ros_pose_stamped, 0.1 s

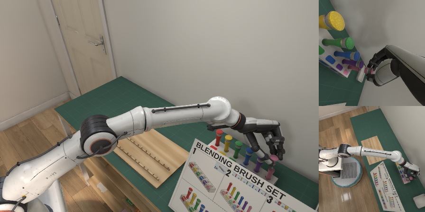R 928 -298 158, 7 -75 -66, 100 9 0, 20, tips 21 45 176, 34 86 178, 10 86 179, -15 60 80, -31 60 72. Camera 307 -573 856, 37 69 -62, 86 -50 -4
pose: {position: {x: 0.9284, y: -0.2975, z: 0.1583}, orientation: {x: 0.613, y: 0.673, z: -0.278, w: 0.308}}
gripper: {position: 0.0199}
thumb: {thumb_x: 0.0213, thumb_y: 0.0453, thumb_z: 0.1763}
index: {index_x: 0.0339, index_y: 0.0865, index_z: 0.1781}
middle: {middle_x: 0.0095, middle_y: 0.0865, middle_z: 0.1786}
ring: {ring_x: -0.0146, ring_y: 0.0601, ring_z: 0.0797}
little: {little_x: -0.0312, little_y: 0.0597, little_z: 0.0725}

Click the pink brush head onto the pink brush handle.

pose: {position: {x: 0.9305, y: -0.3053, z: 0.1464}, orientation: {x: 0.614, y: 0.670, z: -0.275, w: 0.313}}
gripper: {position: 0.0053}
thumb: {thumb_x: 0.0245, thumb_y: 0.0715, thumb_z: 0.1677}
index: {index_x: 0.0316, index_y: 0.0744, index_z: 0.1741}
middle: {middle_x: 0.0081, middle_y: 0.0718, middle_z: 0.1724}
ring: {ring_x: -0.0148, ring_y: 0.0605, ring_z: 0.0795}
little: {little_x: -0.0303, little_y: 0.0591, little_z: 0.0730}
